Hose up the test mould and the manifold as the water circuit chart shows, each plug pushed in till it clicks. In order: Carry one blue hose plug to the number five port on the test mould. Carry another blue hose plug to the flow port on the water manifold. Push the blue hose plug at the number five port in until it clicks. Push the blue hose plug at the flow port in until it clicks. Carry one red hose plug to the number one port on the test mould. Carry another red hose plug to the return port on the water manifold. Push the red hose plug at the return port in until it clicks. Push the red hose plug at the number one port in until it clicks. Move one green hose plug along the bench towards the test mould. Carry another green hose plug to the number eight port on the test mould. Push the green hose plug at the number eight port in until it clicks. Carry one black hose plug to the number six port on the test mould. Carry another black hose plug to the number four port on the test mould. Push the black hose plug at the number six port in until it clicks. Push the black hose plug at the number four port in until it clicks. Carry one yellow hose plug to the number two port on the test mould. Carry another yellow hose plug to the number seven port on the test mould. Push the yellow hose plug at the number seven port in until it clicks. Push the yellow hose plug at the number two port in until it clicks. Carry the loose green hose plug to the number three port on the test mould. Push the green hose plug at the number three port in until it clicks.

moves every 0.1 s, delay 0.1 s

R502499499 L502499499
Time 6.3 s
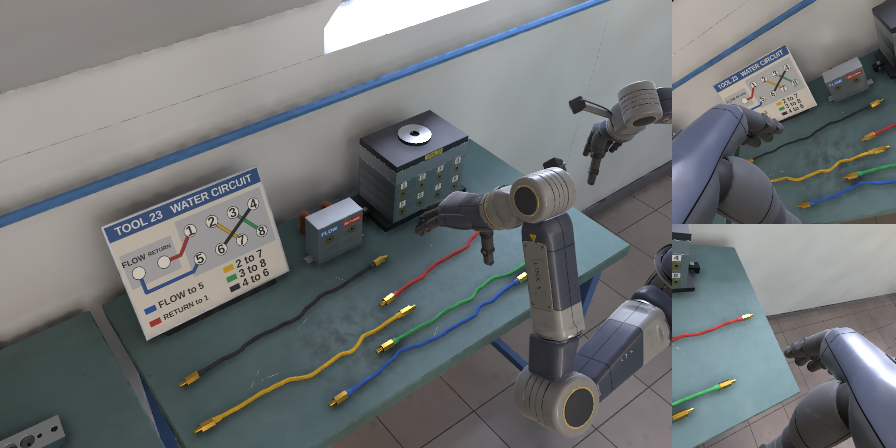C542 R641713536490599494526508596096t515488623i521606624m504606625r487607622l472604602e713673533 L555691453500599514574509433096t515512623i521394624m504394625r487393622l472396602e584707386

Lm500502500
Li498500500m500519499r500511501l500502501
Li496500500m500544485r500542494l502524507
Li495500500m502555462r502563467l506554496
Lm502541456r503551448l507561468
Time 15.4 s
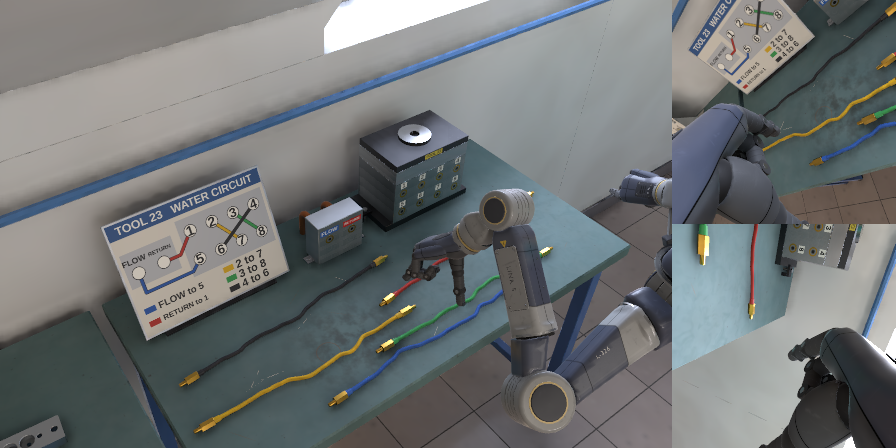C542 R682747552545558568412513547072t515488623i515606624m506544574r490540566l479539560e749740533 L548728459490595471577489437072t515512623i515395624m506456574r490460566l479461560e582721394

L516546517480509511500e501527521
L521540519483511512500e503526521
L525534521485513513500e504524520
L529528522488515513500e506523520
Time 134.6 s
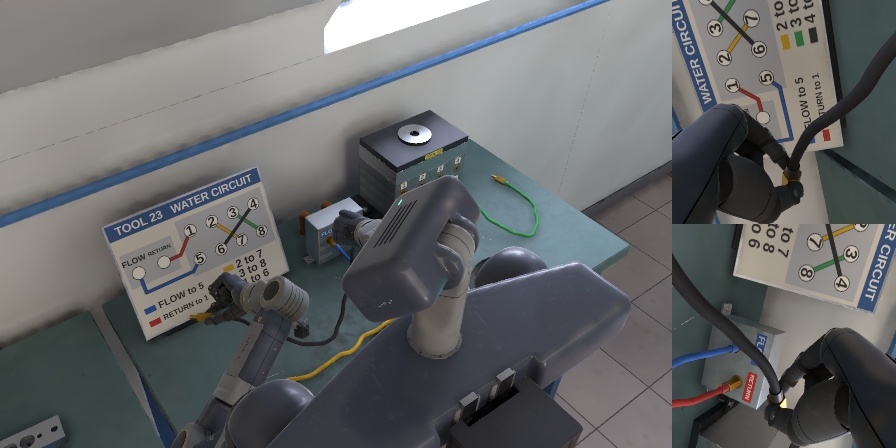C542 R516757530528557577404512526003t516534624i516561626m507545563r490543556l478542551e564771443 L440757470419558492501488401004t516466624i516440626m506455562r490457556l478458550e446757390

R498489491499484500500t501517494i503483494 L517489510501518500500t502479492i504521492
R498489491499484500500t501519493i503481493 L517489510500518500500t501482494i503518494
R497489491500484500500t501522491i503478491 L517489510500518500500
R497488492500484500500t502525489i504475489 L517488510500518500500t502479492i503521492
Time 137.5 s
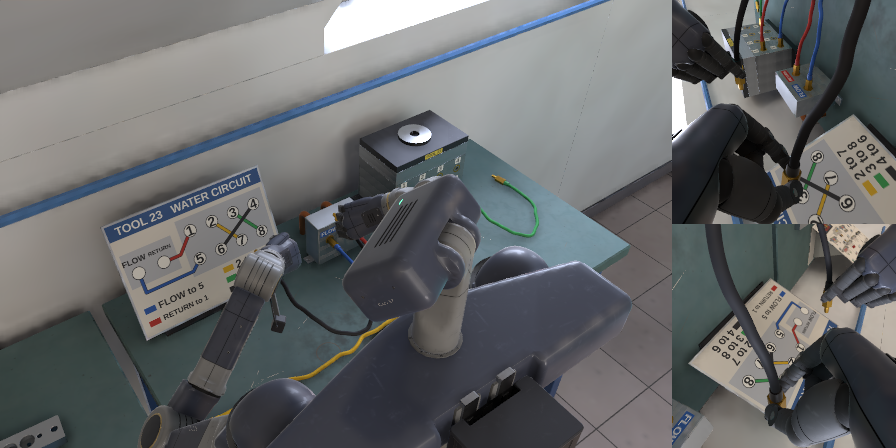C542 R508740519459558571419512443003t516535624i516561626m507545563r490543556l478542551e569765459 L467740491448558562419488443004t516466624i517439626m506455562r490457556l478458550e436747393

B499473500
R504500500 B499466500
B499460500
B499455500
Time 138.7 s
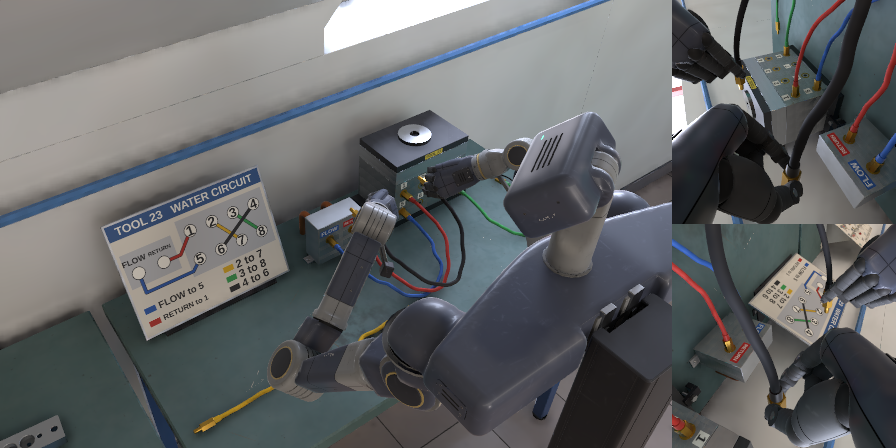C542 R562740555459558571419512443003t516535624i516561626m507545563r490543556l478542551e620765493 L521741526448558562419488443004t516466624i517440626m506455562r490457556l478458550e487747427

B499433500
B498435500
B498437500
B499439500
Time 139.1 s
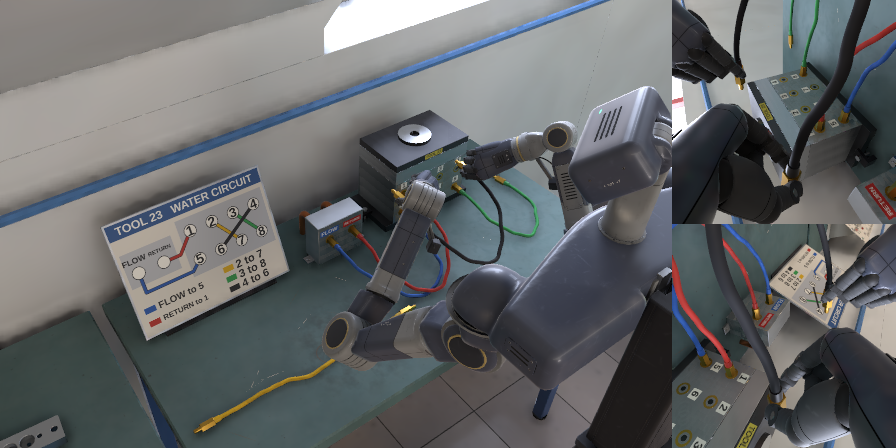C542 R586741571459558571419512443003t516535624i516561626m507545563r490543556l478542551e644765509 L545741543448558562419488443004t516466624i517440626m506455562r490457556l478458550e511747443

B499442500
B499446500
B499450500
B499455500
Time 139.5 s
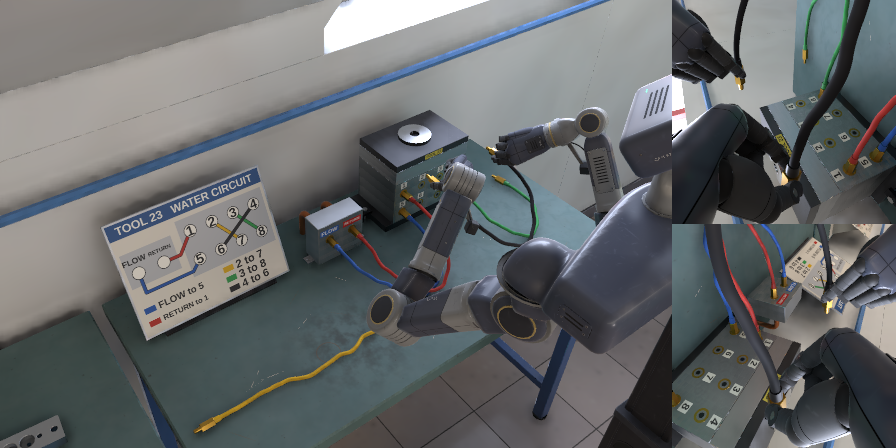C542 R605740584459558571419512443003t516535624i516561626m507545563r490543556l478542551e666765524 L564741555448558562419488443004t516466624i517440626m506455562r490457556l478458550e532747457

B499461500
B499467500
B499473500
B499480500
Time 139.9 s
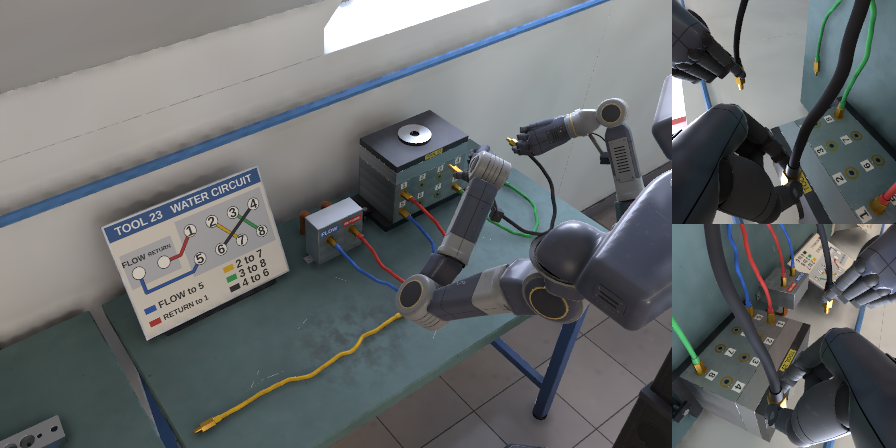C542 R621740594459558571419512443003t516535624i516561626m507545563r490543556l478542551e680765533 L580741566448558562419488443004t516466624i517440626m506455562r490457556l478458550e547747467

B500487500
B500494500
hold
Lt502485495
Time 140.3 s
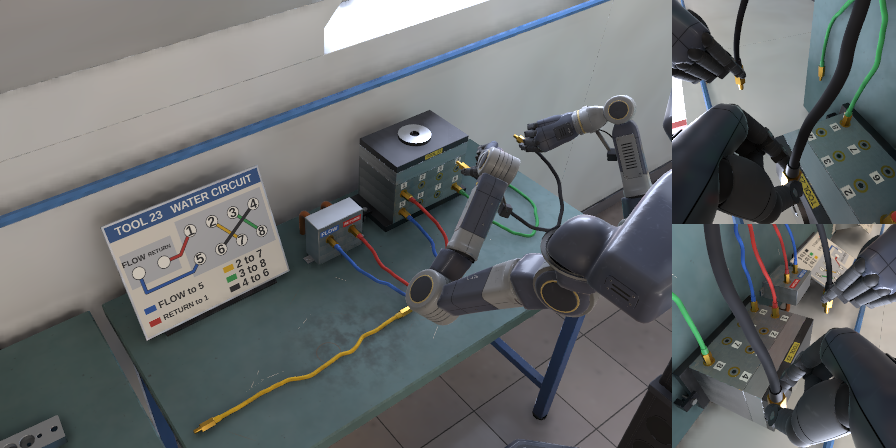C542 R625740597459558571419512443003t516535624i516561626m507545563r490543556l478542551e686765537 L584741568448558562419488443004t516466624i517440626m506455562r490457556l478458550e552747470

hold
hold
hold
hold
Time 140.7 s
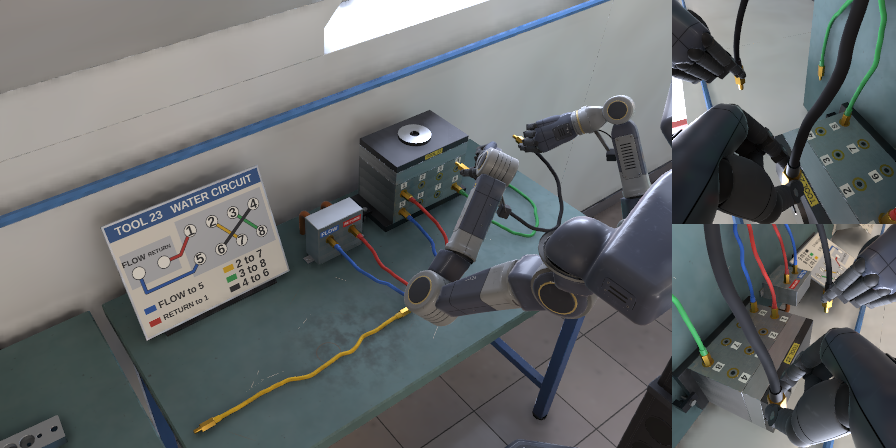C542 R624740597459558571419512443003t516535624i516561626m507545563r490543556l478542551e686765537 L583741568448558562419488443004t517466624i517440626m506455562r490457556l478458550e552747470

hold
hold
R496507502 L496508502
R492517507 L492517506
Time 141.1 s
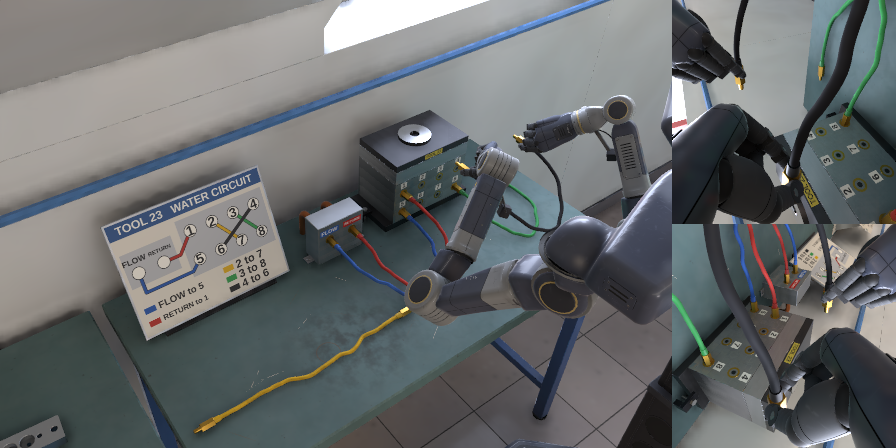C542 R624741597459557571418512443003t516535624i516561626m507545563r490543556l478542551e686765537 L583741568448558563419488443004t517466624i517440626m506455562r490457556l478458550e552747470

R490525509 L490527509
R490530511 L490534511501500500500
R491532511 L491538511
R492532510t502519493i502482493 L492538510t500483494i502518493
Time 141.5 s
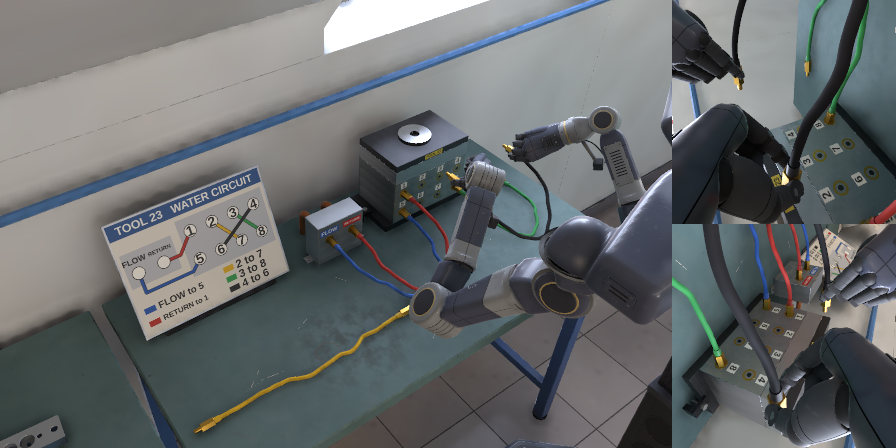C542 R620753602459558571419512443003t516535624i516561626m507545563r490543556l478542551e685767533 L579754573448558562419488443004t517466624i517440626m506455562r490457556l478458550e555752466

R492531509t503522492i503478492 L492538509
R493531509t503525490i504475490 L493538509
R493531509t502529488i505472488 L493538510t501485495i503516494
R493531509t502531485i506469485 L493538510t501481493i504519492
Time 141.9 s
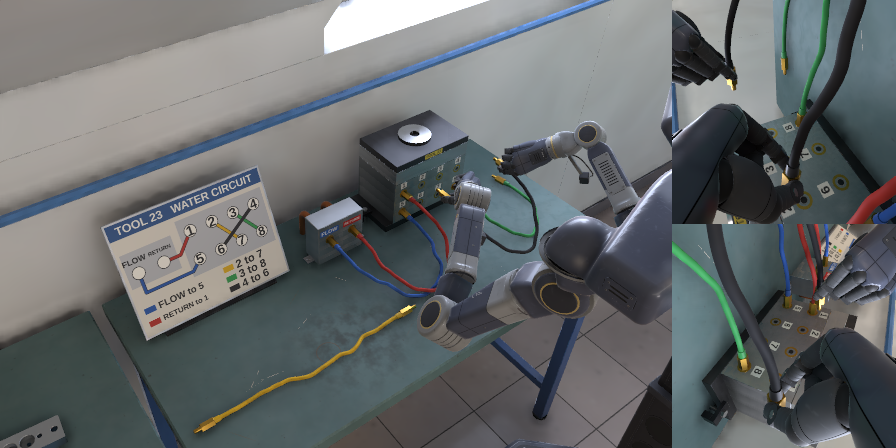C542 R616767607459558571419512443002t518535624i517561626m507545563r490543556l478542551e685769528 L575771578448558563419488443004t517466624i516440626m507455562r490457556l478458550e558757462

R493530509t502534483i505466482 L493537509t501478491i504523490
R494527508 L493534509t502474489i504526488
R495521506 L495527507t502471487i502529486
R496515504t501530486i506469485 L497518504t505469485i501532483
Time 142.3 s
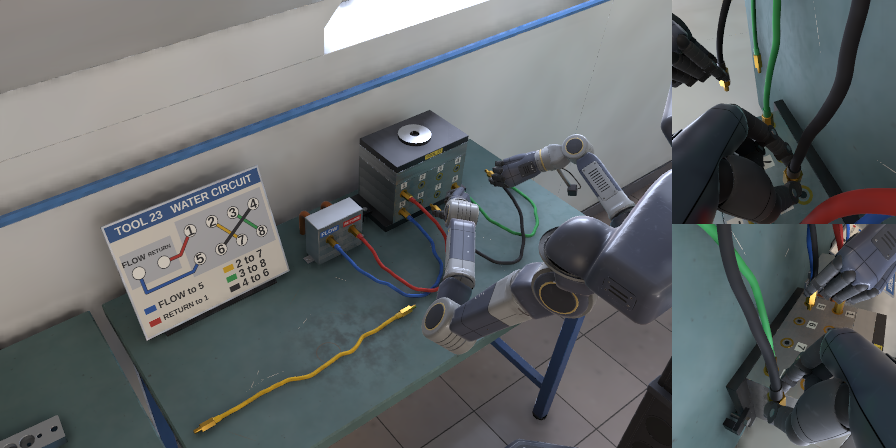C542 R613780611459558571419512443002t518536624i516561626m507545563r490543556l478542551e685770527 L572787583448558562419488443003t514466624i519440626m506455563r490457556l478458550e561759462

R498507501t501527488i505471487 L499509501t506470486i504530485
Rt499519492i503479492m500501499r500500499l500500499 Lt505478491i504522491m500500499r500499499
Rt499515494i503483494 Lt503485495i503515495
hold
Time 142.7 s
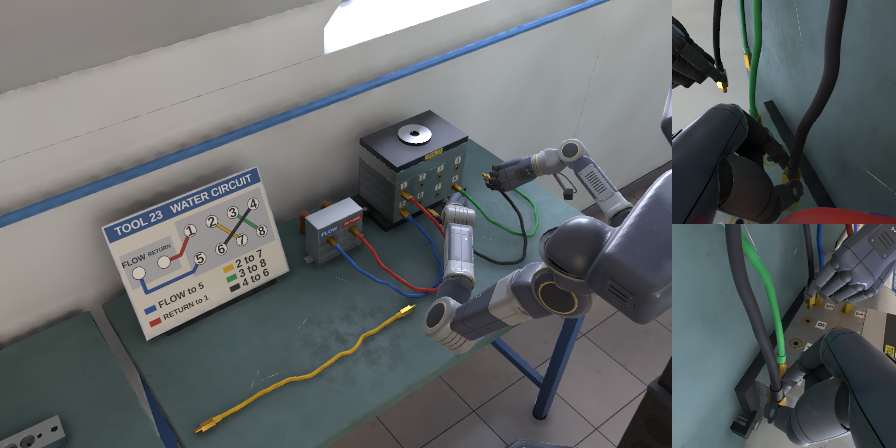C542 R612783612459558571419512443003t518535624i515561626m507545562r490543556l478542550e684770527 L571791584448558563419488443003t517466624i517440626m507455562r490457556l478458550e562759463

Rt499516494 Lt501485495
Li501516494m500500501
L499498502
L497497508499499499500
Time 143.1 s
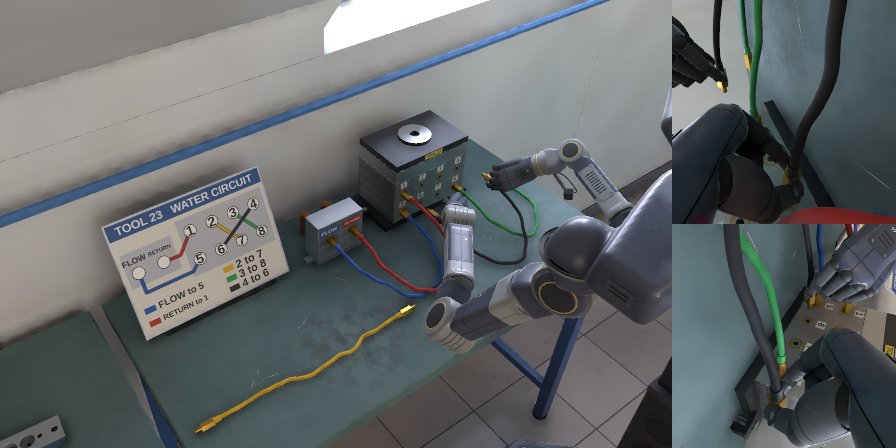C542 R612783612459558571419512443003t517535624i516561626m507546562r490543555l478542550e684770527 L571791584448558563419488443004t517466624i516440626m507455562r490456555l478458550e562759463

L495497512498498499500
L495497513498498499500
L497498509498499499500
L499498503
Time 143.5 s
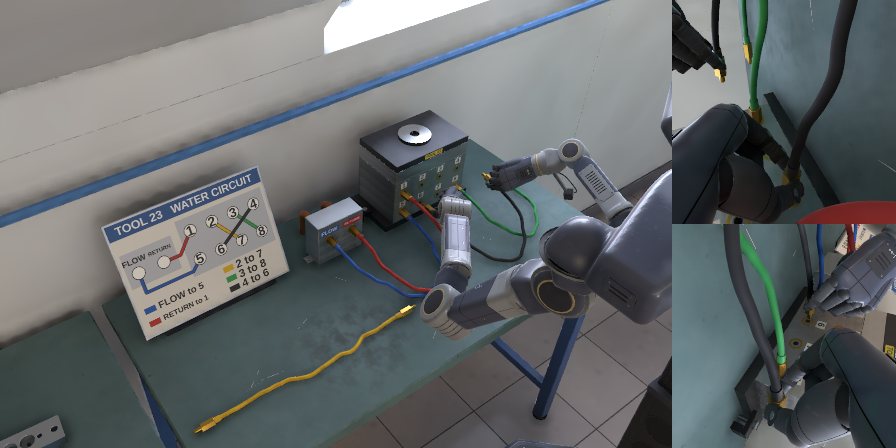C542 R612783612459558571419512443003t517535624i516561626m507546562r490543555l478542550e684770527 L569790589447560560420488441004t517466624i516440625m507455562r490456555l478458550e561756468

hold
hold
L500499499
hold
L500500500
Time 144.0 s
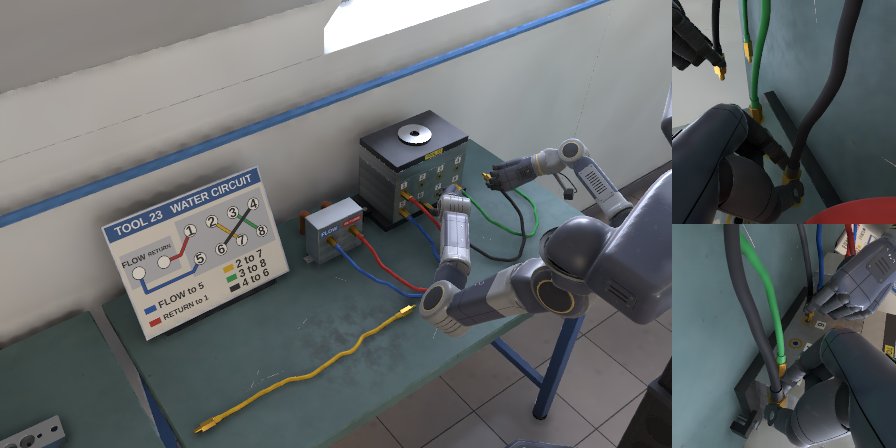C542 R612783612459558571419512443003t517535624i516561626m507546562r490543555l478542550e684770527 L569790590447561559420488441004t517466624i516440625m507455562r490456555l478458550e560755470

Rt498516495m500499501r500500501l500500501 L499501500t500484495
L498500500
L497500500
L497500499
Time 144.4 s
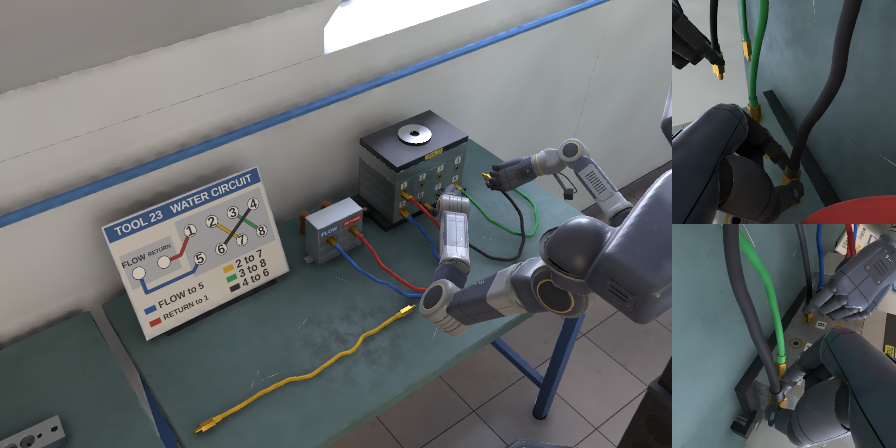C542 R612783612459558571419512443003t516534624i516561626m507545563r490543556l478542551e684770527 L569790590447561559420488441004t516466624i516440625m507455562r490456555l478458550e560754470

L497499499
L498498501
Rt501517494 L499499502
hold
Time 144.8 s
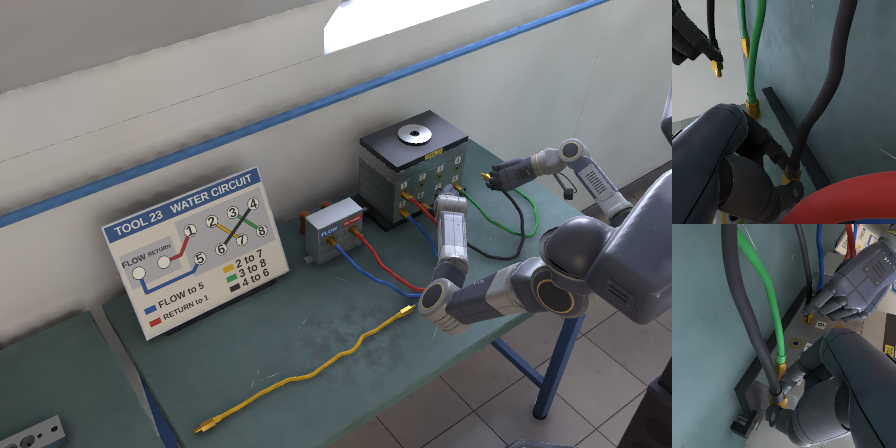C542 R612783612459558571419512443003t515534624i516561626m507545563r490543556l478542551e684770527 L567791591447561559420488441004t516466624i516440625m507455562r490456555l478458550e560754470

hold
hold
L498498501t500482494i503517494
L496498502t500482493i503518493
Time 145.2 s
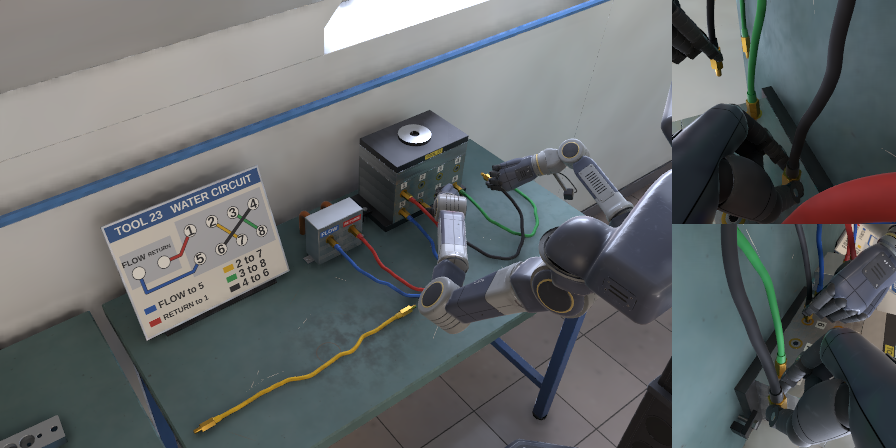C542 R612783612459558571419512443003t515534624i516561626m507545563r490543556l478542551e684770527 L567791591447561559420488441004t516466624i516440625m507455562r490456555l478458550e560753471

L494498503t500480492i504520492
L493498504t500476490i504524490
L492498505t501473488i505527487
L492499505t502469486i503531485e496493506
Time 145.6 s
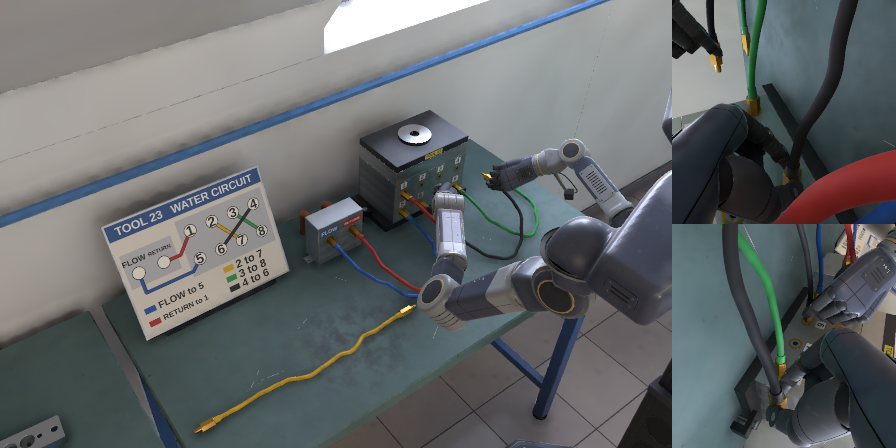C542 R613783612459558571419512443003t515534624i516561626m507545563r490543556l478542551e684770527 L566790592447561559420488442003t517466624i517440626m507455563r490456555l478458550e559752472

Lt502467483i503534481e496494504
Lt504463481i507537479
hold
Lt503464481
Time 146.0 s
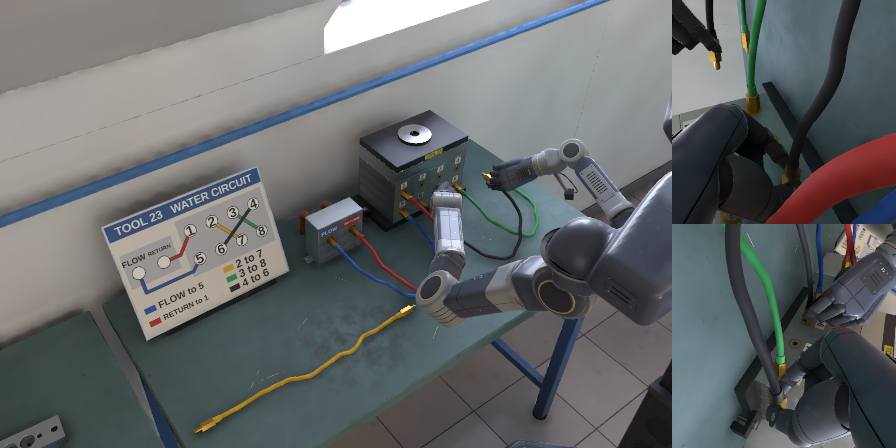C542 R613783612459557571418512443003t515534624i516561626m507545563r490543556l478542551e684770527 L565790593448561559420488442002t516465624i516440625m507455563r490456555l478458550e558751473

Lt503466482i507535481
L496498501t502469485i506532484
L498499500t501477491i504524490
Rt502517494 L498499500t500492498i501509498
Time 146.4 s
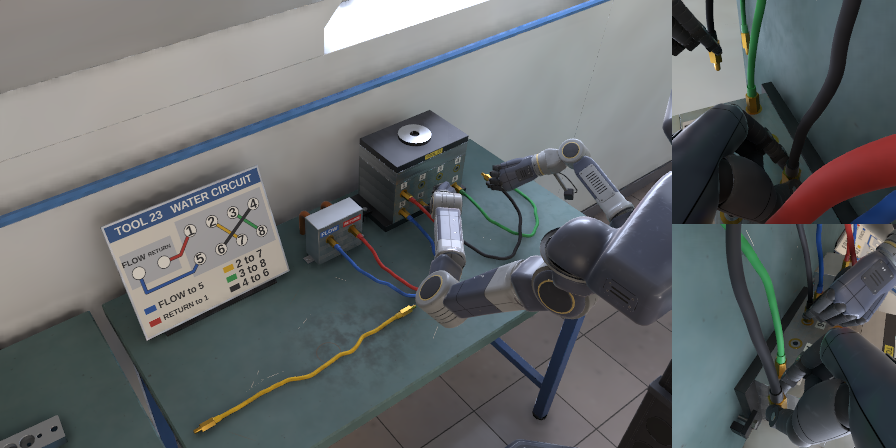C542 R613783612459558571419512443003t515534624i516561626m507545563r490543556l478542551e684770527 L565790593448561559419488442002t516465624i516440625m507455563r490456555l478458550e558751473

L498498500501499500500t500501500i500499500
Lt500502500i500498500
L498499500t500503499i500498499
Lt500504500i500497500
